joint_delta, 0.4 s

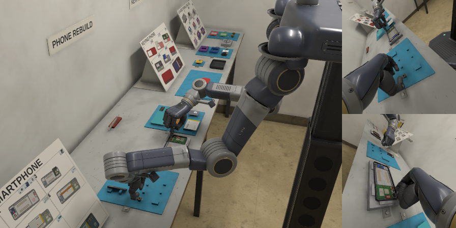R joints 4 3 3 83 60 -70 -83, 453 -72 45, 19 36 -91, 43 81 41, 0, tips 21 44 80, 17 49 125, 6 43 74, -10 41 66, -22 39 60. L joints 29 33 1 56 35 -107 -114, 457 308 39, 0 -4 -100, -1 100 -4, 8, tips 17 -30 107, 18 -63 108, 6 -43 74, -10 -40 66, -21 -39 59. Torso joints 689. Base. Camera 120 1131 849, 24 -84 -49, -96 -28 2

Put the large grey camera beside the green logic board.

R500501499539488479537500t500500501i500499500m500500500r500499501l500500500 L500499500500500500500501t500501500i500500500m500500500r500500500l500500499 B500500500
